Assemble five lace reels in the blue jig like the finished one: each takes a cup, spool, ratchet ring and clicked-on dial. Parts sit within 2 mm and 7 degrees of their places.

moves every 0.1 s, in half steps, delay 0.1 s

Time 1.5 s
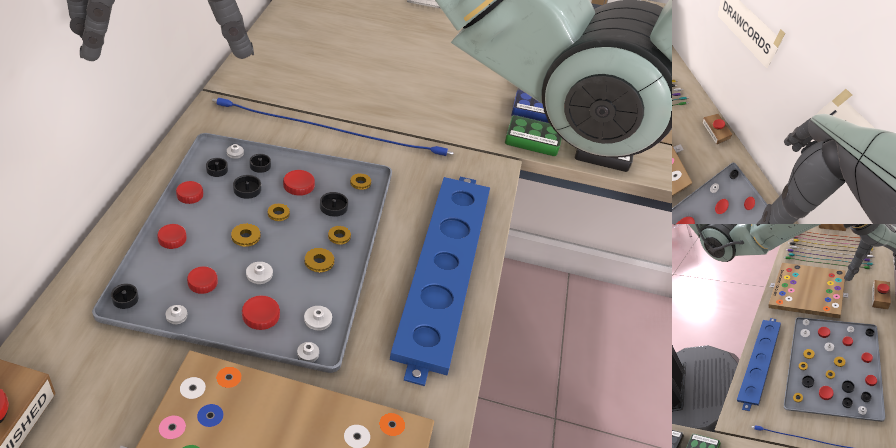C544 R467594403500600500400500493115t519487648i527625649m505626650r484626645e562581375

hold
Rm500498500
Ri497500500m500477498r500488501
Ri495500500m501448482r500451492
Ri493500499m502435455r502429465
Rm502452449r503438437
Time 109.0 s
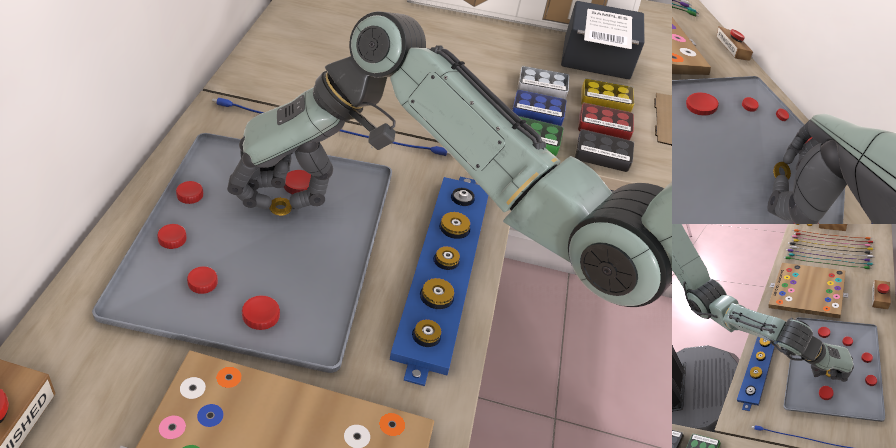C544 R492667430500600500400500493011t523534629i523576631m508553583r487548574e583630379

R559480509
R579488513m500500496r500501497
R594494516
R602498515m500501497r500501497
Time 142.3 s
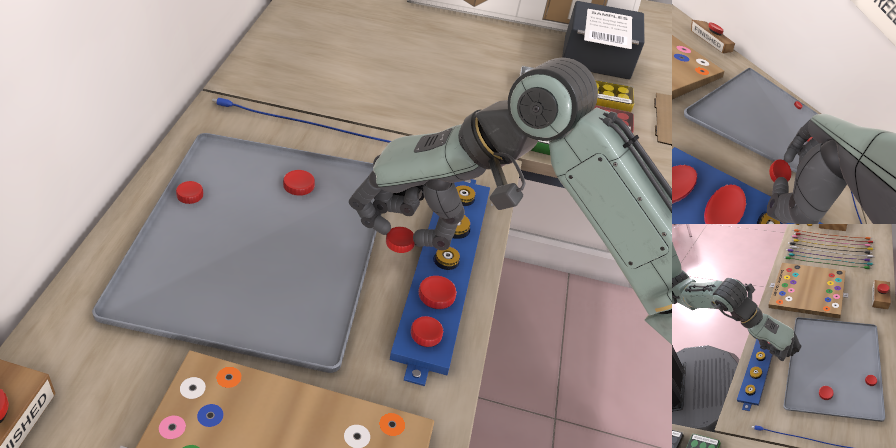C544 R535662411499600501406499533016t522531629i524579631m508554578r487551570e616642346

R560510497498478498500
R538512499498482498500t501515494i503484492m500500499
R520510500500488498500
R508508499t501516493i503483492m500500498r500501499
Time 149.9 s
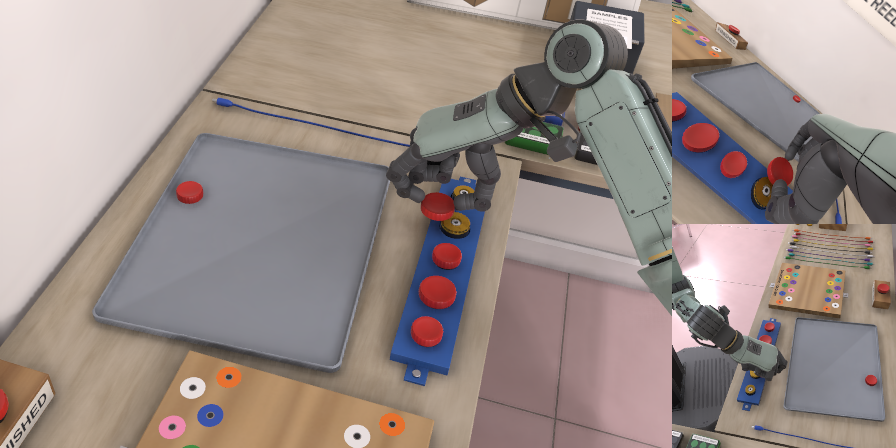C544 R546663426499600500402499519021t523528629i523583631m508553580r487550572e613642355

R516510495t501515495i503486494m500500498r500501498
R506506499
Rt502516494i503484493m500500499r500501498
hold
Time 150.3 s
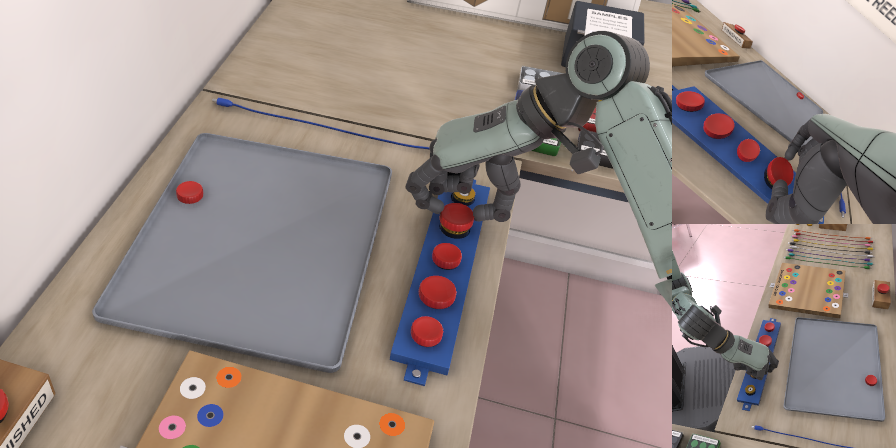C544 R549665425500600500402500519021t522528629i523583631m508553578r487551570e614642353

hold
R500504500t501518493i503483492m500501498r500500499
R500506500
R500510500
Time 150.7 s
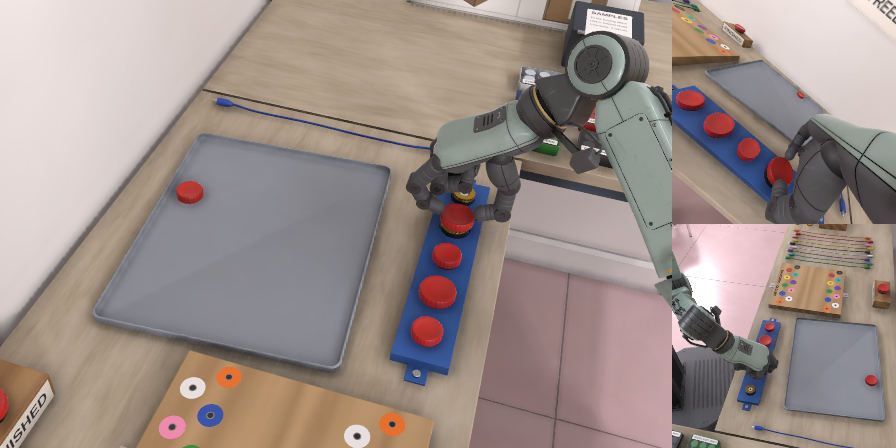C544 R549665425500600500402500519021t523528629i523583631m508554577r487551568e614642353

R500512498
R500512498
R500512500
R500510500
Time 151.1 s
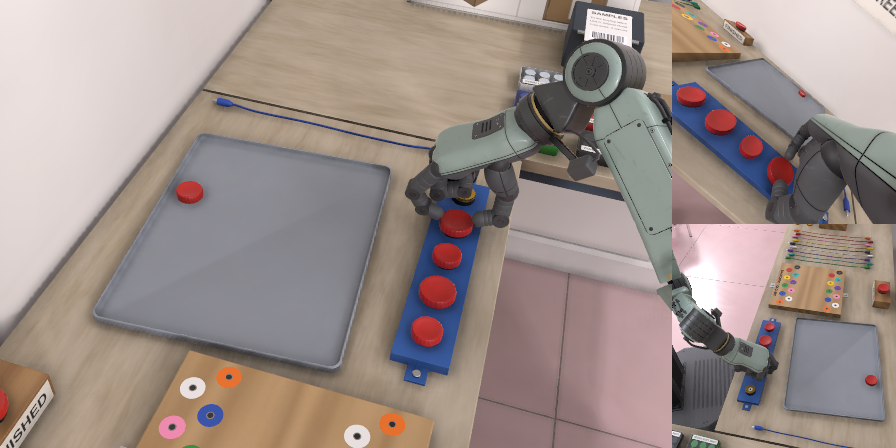C544 R549667425500600500402500519022t522528629i523583631m508554576r487551568e614642352

R500512500
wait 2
R500516500t502521492i503480491
R500522500i503479491
R500528498t501522492
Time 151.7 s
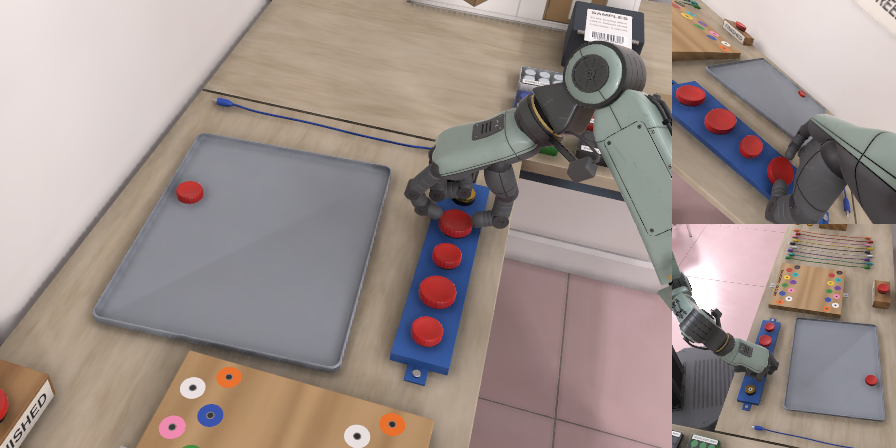C544 R549668425500600501402499519022t523528629i523583630m508554576r487551568e614642352

R500530498
R500532500
hold
hold
